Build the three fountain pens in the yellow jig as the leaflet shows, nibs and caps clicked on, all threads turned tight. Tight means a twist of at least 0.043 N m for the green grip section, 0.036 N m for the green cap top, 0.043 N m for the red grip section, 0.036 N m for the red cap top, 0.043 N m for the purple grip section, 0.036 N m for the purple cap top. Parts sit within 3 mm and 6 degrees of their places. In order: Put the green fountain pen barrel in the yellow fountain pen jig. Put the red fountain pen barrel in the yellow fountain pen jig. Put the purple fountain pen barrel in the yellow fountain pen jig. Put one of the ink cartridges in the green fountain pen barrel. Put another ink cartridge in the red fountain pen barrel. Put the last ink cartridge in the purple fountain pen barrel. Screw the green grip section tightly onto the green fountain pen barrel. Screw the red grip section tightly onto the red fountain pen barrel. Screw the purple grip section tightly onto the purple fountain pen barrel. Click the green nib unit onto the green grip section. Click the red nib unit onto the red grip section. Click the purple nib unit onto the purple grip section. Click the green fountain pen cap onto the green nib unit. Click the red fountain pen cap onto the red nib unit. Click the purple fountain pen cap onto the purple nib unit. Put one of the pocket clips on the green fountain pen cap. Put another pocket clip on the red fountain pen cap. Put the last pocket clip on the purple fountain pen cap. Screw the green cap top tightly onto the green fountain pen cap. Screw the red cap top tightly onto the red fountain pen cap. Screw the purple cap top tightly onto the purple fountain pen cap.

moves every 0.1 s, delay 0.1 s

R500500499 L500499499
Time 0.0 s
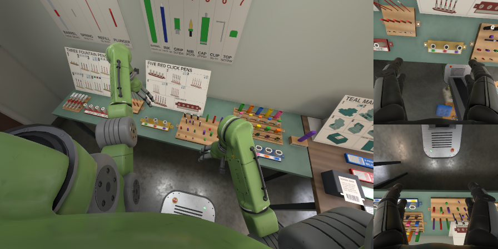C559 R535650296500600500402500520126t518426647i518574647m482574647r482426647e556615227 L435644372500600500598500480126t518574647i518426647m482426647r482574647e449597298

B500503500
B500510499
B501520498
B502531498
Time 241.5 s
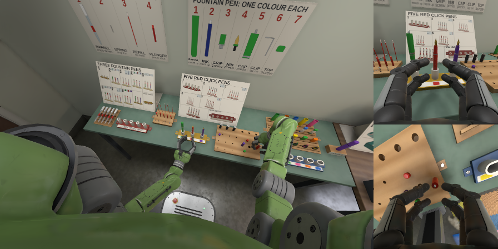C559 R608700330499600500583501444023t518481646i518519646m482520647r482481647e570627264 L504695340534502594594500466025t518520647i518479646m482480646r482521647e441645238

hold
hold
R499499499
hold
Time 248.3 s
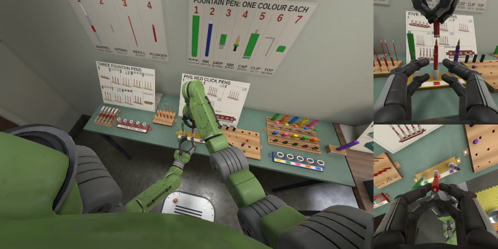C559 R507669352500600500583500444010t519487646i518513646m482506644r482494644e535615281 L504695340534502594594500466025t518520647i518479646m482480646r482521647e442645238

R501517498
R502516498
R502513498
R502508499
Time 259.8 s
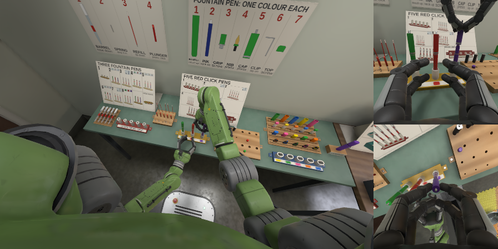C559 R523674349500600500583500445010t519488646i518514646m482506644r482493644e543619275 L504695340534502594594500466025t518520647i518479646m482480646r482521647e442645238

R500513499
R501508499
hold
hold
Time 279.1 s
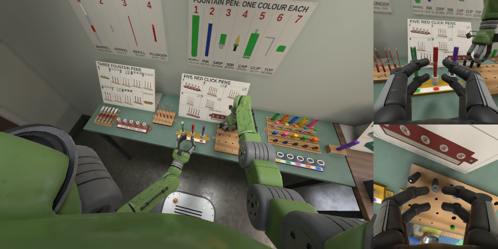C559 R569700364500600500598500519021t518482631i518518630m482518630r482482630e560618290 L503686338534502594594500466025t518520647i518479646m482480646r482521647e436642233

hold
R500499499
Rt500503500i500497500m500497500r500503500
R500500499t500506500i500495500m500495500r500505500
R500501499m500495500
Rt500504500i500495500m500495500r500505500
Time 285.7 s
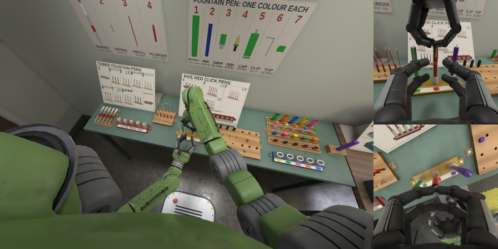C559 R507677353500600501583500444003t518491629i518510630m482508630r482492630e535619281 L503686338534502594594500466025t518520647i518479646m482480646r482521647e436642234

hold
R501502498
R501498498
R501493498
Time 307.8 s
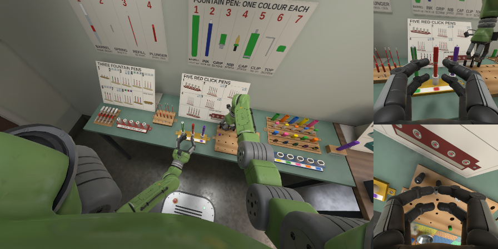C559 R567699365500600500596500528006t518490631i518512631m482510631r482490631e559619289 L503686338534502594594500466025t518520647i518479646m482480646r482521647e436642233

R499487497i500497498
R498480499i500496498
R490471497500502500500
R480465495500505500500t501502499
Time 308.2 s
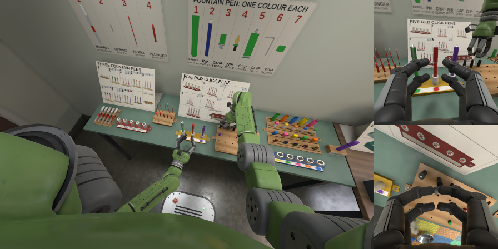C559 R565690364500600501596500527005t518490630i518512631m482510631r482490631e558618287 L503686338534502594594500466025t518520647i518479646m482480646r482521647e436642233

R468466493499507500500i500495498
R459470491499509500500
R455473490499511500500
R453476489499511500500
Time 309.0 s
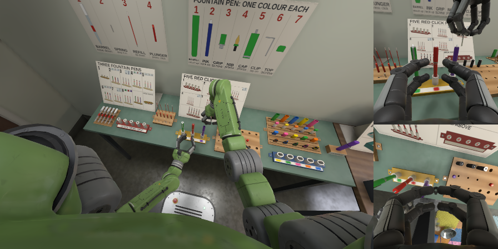C559 R530668356501600500600499498005t518490631i518511631m482510631r482490631e544615281 L503686338534502594594500466025t518520647i518479646m482480646r482521647e436642233

R452480489500512501500
R454487489500511501500t500503498i500495498
R464507492499508500500
R478527495499505500500
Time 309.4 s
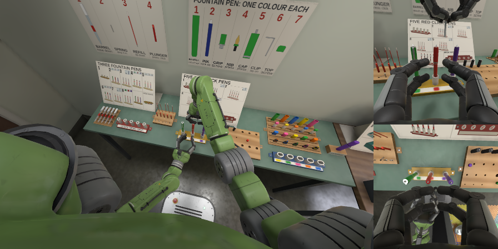C559 R511664352501600500598499482004t518490631i518510631m482510631r482490631e537614280 L503686338534502594594500466025t518520647i518479646m482480646r482521647e437642234

R491531498
R498524498
R501513498501500501500
R501506498
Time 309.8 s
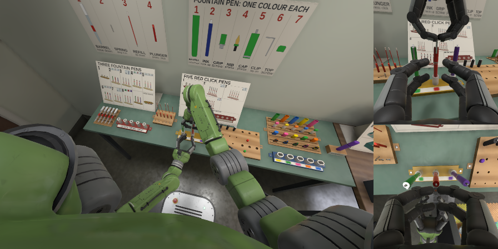C559 R508674351501600500598499480004t518490631i518510631m482510631r482490631e536619279 L503686338534502594594500466025t518520647i518479646m482480646r482521647e436642233

Ri500495497
R501500499
hold
hold
hold
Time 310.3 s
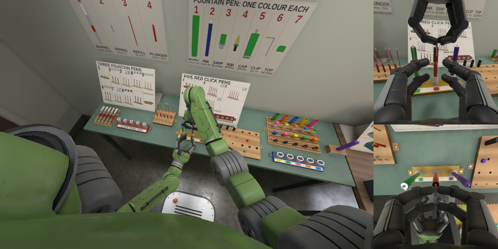C559 R509675351500600500598500480004t518490631i518510631m482510631r482490631e536619279 L503686338534502594594500466025t518520647i518479646m482480646r482521647e437642233

R501501502
R502503503
R501505502
R501507500
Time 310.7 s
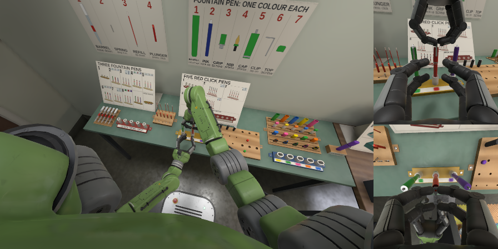C559 R509676353500600500598500480004t518490631i518510631m482510631r482490631e536619280 L503686338534502594594500466025t518520647i518479646m482480646r482521647e436642233

R501505499
hold
Ri500495496
R500499499
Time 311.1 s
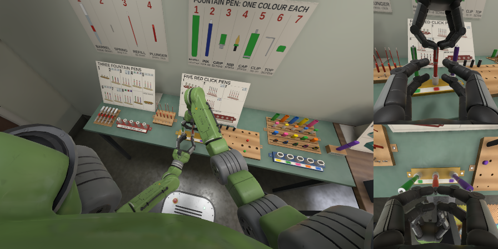C559 R509678353500600500598500480004t518490631i518510631m482510631r482490631e536619280 L503686338534502594594500466025t518520647i518479646m482480646r482521647e436642233

hold
hold
R501499499500499500500t500500498i500498497m500503500r500497500
Rt500493499i500504497m500508500r500491500
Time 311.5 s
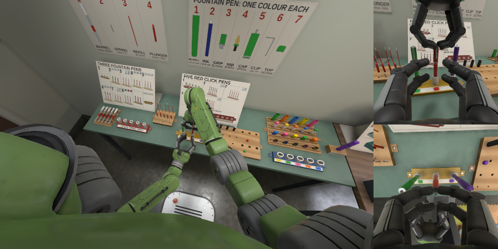C559 R509678353500600500598500480004t518490630i518510630m482510631r482490631e536619280 L503686338534502594594500466025t518520647i518479646m482480646r482521647e436642233

R501499499500499500500t500492500i500506498m500508500
Rt500492500i500507500
Rt500497501i500505502
Ri500503502
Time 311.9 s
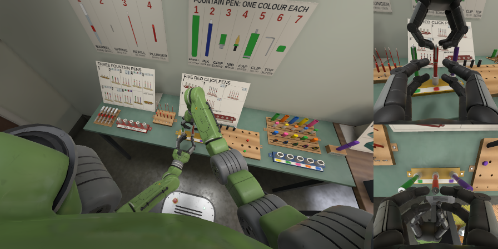C559 R509678353500600500598500482019t518481630i518516628m482518631r482482631e536619281 L503686338534502594594500466025t518520647i518479646m482480646r482521647e436642233

Ri500502502
hold
R500498499
R500492499
R503484499
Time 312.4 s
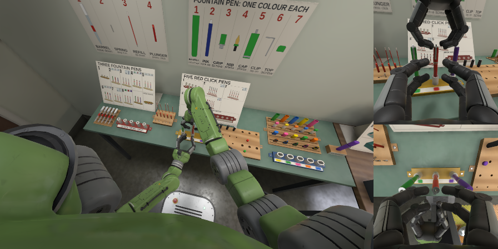C559 R509677353500600500598500482021t518481631i518518631m482518631r482481631e536619281 L503686338534502594594500466025t518520647i518479646m482480646r482521647e436642233

R513478500500498501500
R525477501500496501500
R541486503500494500500
R552498504500493499500
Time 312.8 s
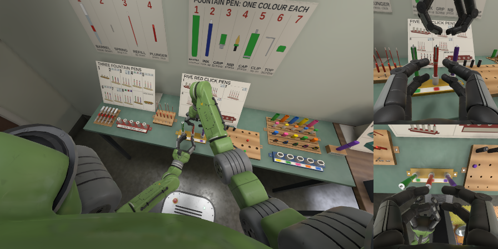C559 R516669354499600501599501486021t518481631i518518631m482518631r482481631e539617280 L503686338534502594594500466025t518520647i518479646m482480646r482521647e437642233

R558506505499492499500
R557509505499492500500
R556509505500492500500
R556509505500492499500
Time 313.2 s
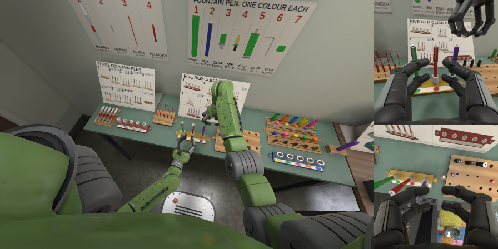C559 R543672357499600500600501499021t518481631i518518631m482518631r482481631e550617280 L503686338534502594594500466025t518520647i518479646m482480646r482521647e436642233

R556509505500493499500
R556509505501493500500
R555513505501492500500
R552516505501492499500
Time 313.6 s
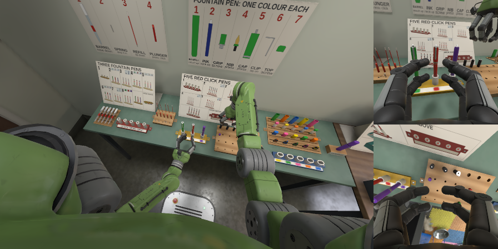C559 R564676360499600500600501509021t518481631i518518631m482518631r482481631e557617283 L503686338534502594594500466025t518520647i518479646m482480646r482521647e436642233

R541528503500494499500
R528538502500496499500
R513540501
R503534500
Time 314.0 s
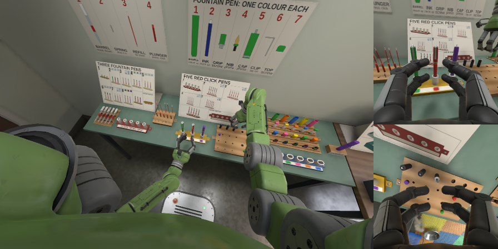C559 R580689362499600499599501517021t518481631i518518631m482518631r482481631e564617287 L503686338534502594594500466025t518520647i518479646m482480646r482521647e436642233

R499527499
R498520499
R498510499
R499504499
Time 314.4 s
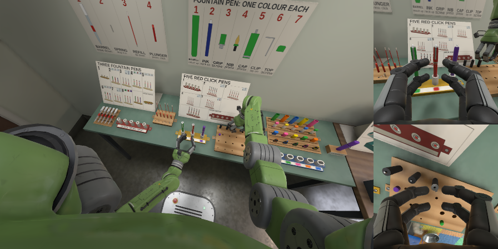C559 R580700362500600499599500517021t518481631i518518631m482518631r482481631e565619289 L503686338534502594594500466025t518520647i518479646m482480646r482521647e436642233

R499500499501500500500
hold
hold
hold
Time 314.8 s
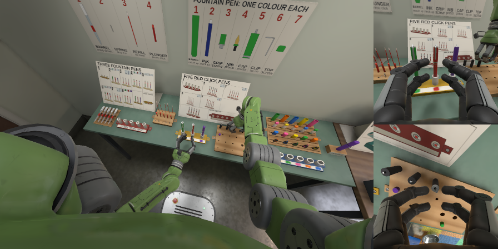C559 R580700362500600500599500517021t518481631i518518631m482518631r482481631e565620288 L503686338534502594594500466025t518520647i518479646m482480646r482521647e436642233

hold
R500500499t500503500i500497500m500497500r500503500
R499501499t500505500i500495500m500495500r500505500
Rt500505500i500495500m500495500r500505500
Rt500504500i500495500m500495500r500505500
Rt500503500i500496500m500495500r500505500
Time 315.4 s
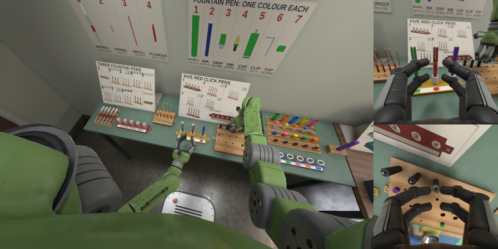C559 R580701362500600500599500517013t518486631i518514631m482515631r482485631e565620288 L503686338534502594594500466025t518520647i518479646m482480646r482521647e436642233

Rt500503500i500499500m500497500
Rt500499499i500497498m500498498r500502498
R500500499t500500498i500495497m500497497r500503497
Rr500502498
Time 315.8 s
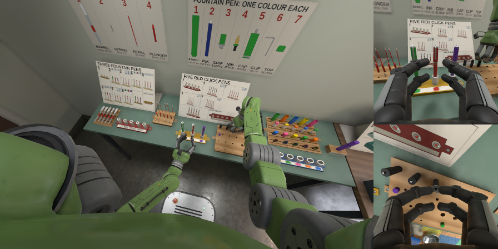C559 R580701362500600500599500517009t518488630i518513631m482510630r482490630e565620288 L503686338534502594594500466025t518520647i518479646m482480646r482521647e436642233

Rt500503499i500494497m500497499r500503499
R499498499i500494498
hold
R499497499
R499496499
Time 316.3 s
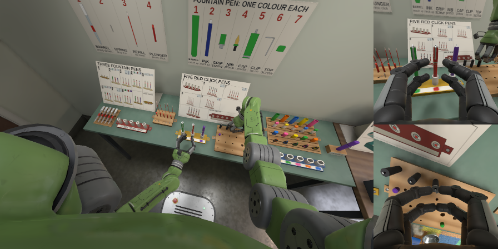C559 R580701362500600500599500517008t518488630i518512631m482507628r482493628e564620288 L503686338534502594594500466025t518520647i518479646m482480646r482521647e436642233

R499495499
R499495499i500493496
R500494499t500503499m500498500r500502500
R500492499
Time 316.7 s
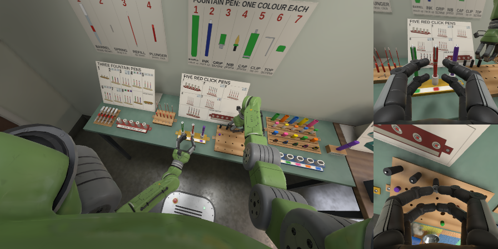C559 R580699362500600500599500517007t518489630i518511631m482507628r482493628e564620288 L503686338534502594594500466025t518520647i518479646m482480646r482521647e436642233

R501490498i500494497
R501488497
R501492497t500502499i500495498m500499500r500501500
Ri500496498r500501500
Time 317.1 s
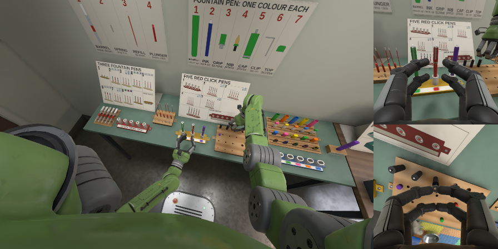C559 R580696361500600500599500517006t518488631i518511631m482507629r482493629e564620287 L503686338534502594594500466025t518520647i518479646m482480646r482521647e436642233

Ri500497499m500501500r500499500
Rt500501499r500499500
R499498499i500498499m500501500
R499490499
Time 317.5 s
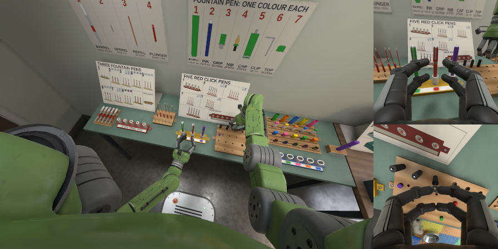C559 R580695361500600500599500517006t518488631i518511631m482508629r482492629e564619287 L503686338534502594594500466025t518520647i518479646m482480646r482521647e436642233

R499480499t500502499i500497499m500499500
R493468498500502500500i500496498r500501499
R484460496500506500500t500503498m500498499r500502499
R467461492500512500500
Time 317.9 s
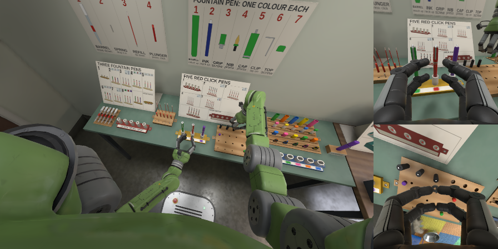C559 R579687361500600500599500516006t518488631i518510631m482507629r482492629e564618285 L503686338534502594594500466025t518520647i518479646m482480646r482521647e436642233

R453466489499518500500m500499500r500501500
R444472487499521500500
R440475487499523500500t500502499i500497498
R439477487499523500500
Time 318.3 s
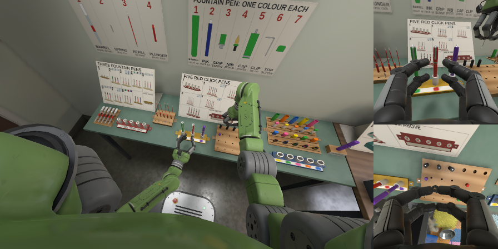C559 R562672357500600501600500492006t518489630i518510631m482507629r482493629e556618280 L503686338534502594594500466025t518520647i518479646m482480646r482521647e436642233

R440477487499523501500i500498499m500501500r500499500
R440480487499523501500t500501499
R442487488499523501500t500501500
R455508491499517501500
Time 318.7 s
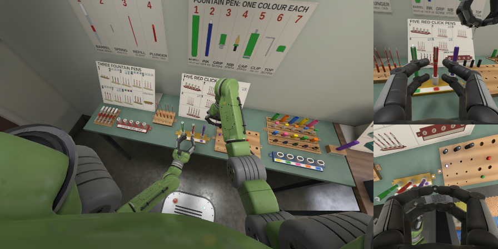C559 R536663351500600501592500460005t518489630i518510631m482508630r482492629e547617276 L503686338534502594594500466025t518520647i518479646m482480646r482521647e436642233

R473527494499510501500t500502499i500497498m500499499r500501499
R488531496
R497525498i500497499m500498500r500502500
R500514499501500500500
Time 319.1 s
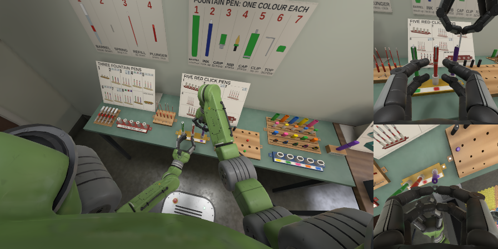C559 R523671348500600499583499444005t518489630i518510630m482508629r482492629e543621275 L503686338534502594594500466025t518520647i518479646m482480646r482521647e437642233

R501505499
R500501499
R500501499i500498499m500500499r500501500
R500500499t500501500m500501500r500499500
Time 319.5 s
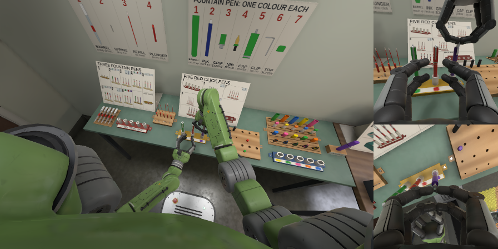C559 R523675348500600500583499444004t518489630i518509631m482507630r482493630e542623275 L503686338534502594594500466025t518520647i518479646m482480646r482521647e436642233

hold
Ri500499499
hold
hold
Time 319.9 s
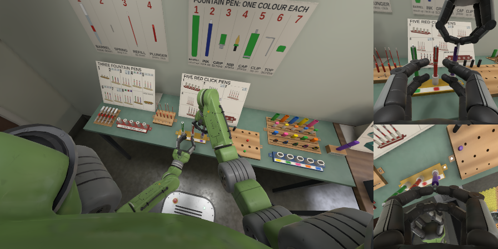C559 R523675348500600500583500444004t518489630i518509630m482508630r482492630e543623275 L503686338534502594594500466025t518520647i518479646m482480646r482521647e436642233

R502501500i500499500
R503503501
R502505501
R501507500
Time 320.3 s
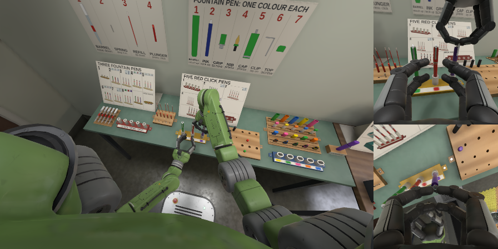C559 R523676349500600500583500444004t518489630i518509631m482508630r482492630e543624275 L503686338534502594594500466025t518520647i518479646m482480646r482521647e436642234

R500505499
hold
hold
hold
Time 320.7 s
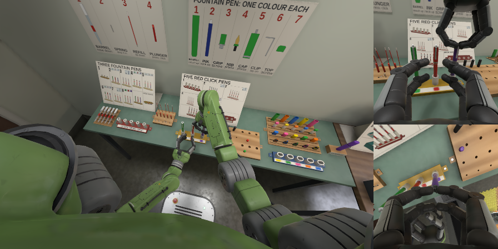C559 R523678349500600500583500444004t518489630i518509631m482508630r482492630e543624275 L503686338534502594594500466025t518520647i518479646m482480646r482521647e436642233

R501499499500499500500t500499500
Rt500498500i500502500m500503501r500497501
R501500499500499501500t500495500i500506500m500507501r500493501
Rt500493500i500509500m500510501r500490501
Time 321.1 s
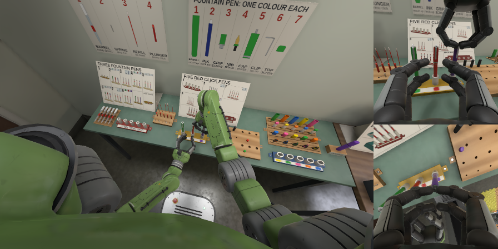C559 R523678349500600500584500445008t518487630i518511631m482511630r482489630e543624275 L503686338534502594594500466025t518520647i518479646m482480646r482521647e436642233

Ri500508500
Ri500506500
Ri500502500
R500499499
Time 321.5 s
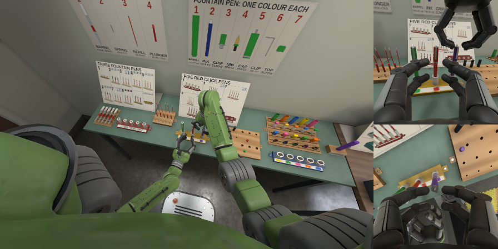C559 R523678349500600500584500446021t518481630i518519631m482518631r482482631e543624275 L503686338534502594594500466025t518520647i518479646m482480646r482521647e436642233

hold
R500498499
R500493499
R501487498
R504480498
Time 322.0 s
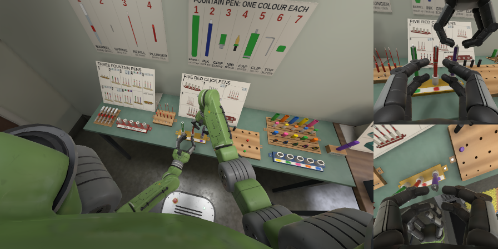C559 R523675349500600500584500446021t518481630i518519631m482518631r482481631e543623275 L503686338534502594594500466025t518520647i518479646m482480646r482521647e436642233

R508476497
R514480496
R517490495
R511496497
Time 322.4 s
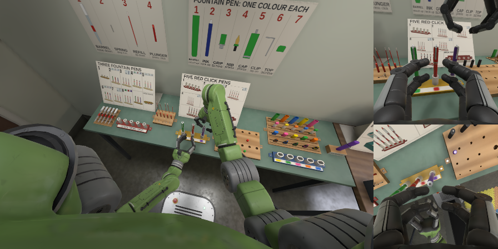C559 R529668348499600500584501446021t518481630i518519631m482518631r482481631e545621274 L503686338534502594594500466025t518520647i518479646m482480646r482521647e436642234

R504499498500500499500
hold
hold
R500499499
